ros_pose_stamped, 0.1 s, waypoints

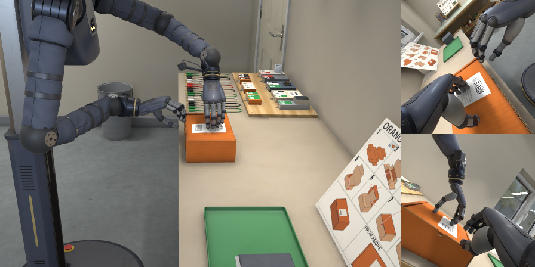R 391 -50 960, 73 -3 -68, 68 1 73, 20, tips 14 27 125, 21 63 125, 4 63 125, -13 64 122, -27 66 109. L 494 15 935, 1 3 -100, -4 100 3, 65, tips 15 -7 124, 20 -87 125, 4 -87 125, -13 -88 122, -28 -89 109. Base. Camera 361 -1421 1505, 7 92 -40, 100 -6 3
right_pose: {position: {x: 0.3909, y: -0.0497, z: 0.9598}, orientation: {x: 0.651, y: 0.646, z: 0.269, w: 0.294}}
right_gripper: {position: 0.0205}
right_thumb: {thumb_x: 0.0141, thumb_y: 0.0275, thumb_z: 0.1251}
right_index: {index_x: 0.0207, index_y: 0.0629, index_z: 0.1255}
right_middle: {middle_x: 0.0040, middle_y: 0.0630, middle_z: 0.1253}
right_ring: {ring_x: -0.0128, ring_y: 0.0636, ring_z: 0.1218}
right_little: {little_x: -0.0274, little_y: 0.0658, little_z: 0.1093}
left_pose: {position: {x: 0.4936, y: 0.0149, z: 0.9353}, orientation: {x: -0.019, y: 1.000, z: 0.015, w: 0.004}}
left_gripper: {position: 0.0653}
left_thumb: {thumb_x: 0.0150, thumb_y: -0.0069, thumb_z: 0.1244}
left_index: {index_x: 0.0204, index_y: -0.0871, index_z: 0.1250}
left_middle: {middle_x: 0.0037, middle_y: -0.0873, middle_z: 0.1248}
left_ring: {ring_x: -0.0128, ring_y: -0.0876, ring_z: 0.1216}
left_little: {little_x: -0.0276, little_y: -0.0892, little_z: 0.1090}
base: {forward: 0.0000, left: 0.0000, turn_left: 0.000}

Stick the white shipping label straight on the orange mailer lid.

right_pose: {position: {x: 0.3758, y: -0.1289, z: 0.9898}, orientation: {x: 0.643, y: 0.655, z: 0.264, w: 0.296}}
right_gripper: {position: 0.0184}
right_thumb: {thumb_x: 0.0150, thumb_y: 0.0302, thumb_z: 0.1241}
right_index: {index_x: 0.0217, index_y: 0.0620, index_z: 0.1257}
right_middle: {middle_x: 0.0041, middle_y: 0.0621, middle_z: 0.1253}
right_ring: {ring_x: -0.0128, ring_y: 0.0637, ring_z: 0.1219}
left_pose: {position: {x: 0.4786, y: 0.0159, z: 0.9403}, orientation: {x: -0.023, y: 0.999, z: 0.024, w: 0.000}}
left_gripper: {position: 0.0684}
left_thumb: {thumb_x: 0.0151, thumb_y: -0.0067, thumb_z: 0.1244}
left_index: {index_x: 0.0204, index_y: -0.0866, index_z: 0.1250}
left_middle: {middle_x: 0.0043, middle_y: -0.0922, middle_z: 0.1274}
left_ring: {ring_x: -0.0118, ring_y: -0.0873, ring_z: 0.1216}
left_little: {little_x: -0.0267, little_y: -0.0892, little_z: 0.1089}
base: {forward: 0.0002, left: 0.0000, turn_left: 0.000}
